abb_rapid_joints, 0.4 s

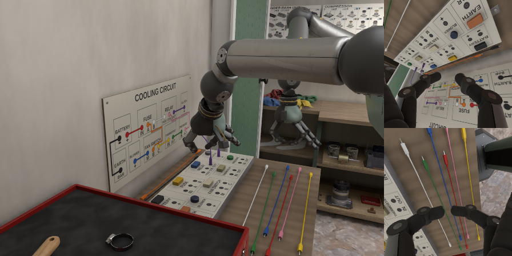R joints 121 23 -117 130 -58 16 31, 368 -74 163, -6 3 -100, -96 28 7, 9, tips 0 -15 129, 23 102 130, 0 12 130, -23 102 130. L joints 113 59 -111 103 -53 19 0, 603 231 236, 28 -48 -83, 78 62 -9, 23, tips 0 21 145, 23 -102 129, 0 -20 147, -23 -103 129. Torso joints 724. Base. Camera 381 1023 544, 29 -91 -29, -95 -30 1
T_ROB_R: MoveAbsJ [121.1,22.6,-117.3,129.9,-58.1,16.0,30.8], vmax, fine, tool0;
T_ROB_R: g_MoveTo 8.9;
T_ROB_R: Set_thumb [0.0,-14.7,128.6];
T_ROB_R: Set_index [23.0,101.8,129.9];
T_ROB_R: Set_middle [0.0,11.9,129.9];
T_ROB_R: Set_ring [-23.0,101.8,129.9];
T_ROB_L: MoveAbsJ [112.9,59.4,-111.2,102.5,-52.6,19.0,0.4], vmax, fine, tool0;
T_ROB_L: g_MoveTo 23.2;
T_ROB_L: Set_thumb [0.0,21.3,145.1];
T_ROB_L: Set_index [23.0,-102.2,129.3];
T_ROB_L: Set_middle [0.0,-19.6,146.7];
T_ROB_L: Set_ring [-23.0,-102.5,129.0];
Set_torso [724.3];
Set_base [0.0,0.0,0.0];

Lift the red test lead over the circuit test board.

T_ROB_R: MoveAbsJ [111.9,15.2,-120.4,131.2,-56.3,5.2,28.2], vmax, fine, tool0;
T_ROB_R: g_MoveTo 9.3;
T_ROB_R: Set_thumb [0.0,-14.0,128.4];
T_ROB_R: Set_index [23.0,103.0,129.7];
T_ROB_R: Set_middle [0.0,12.7,130.3];
T_ROB_R: Set_ring [-23.0,103.0,129.7];
T_ROB_L: MoveAbsJ [112.9,59.3,-111.2,102.5,-52.6,19.0,0.4], vmax, fine, tool0;
T_ROB_L: g_MoveTo 23.1;
T_ROB_L: Set_index [23.0,-102.3,129.2];
T_ROB_L: Set_middle [0.0,-19.7,146.7];
T_ROB_L: Set_ring [-23.0,-102.3,129.3];
